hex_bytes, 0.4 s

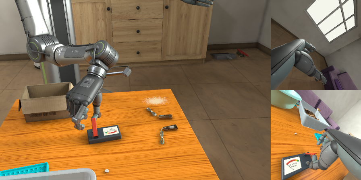R -157 480 634, -9 98 -19, -42 -21 -88, 27, tips 20 25 128, 20 87 130, 7 52 89, -12 48 79, -25 46 71. L 345 191 1382, 17 6 -98, -98 -8 -18, 114, tips 18 13 147, 25 -124 148, 5 -124 149, -15 -125 145, -33 -123 122. Camera 546, 0 48 88, 100 1 0

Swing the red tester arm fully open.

8AC8D67DA800800800C46800800800800800800800800800800800800800800800800800800800800800000800800800800800800800800800800800800800800800
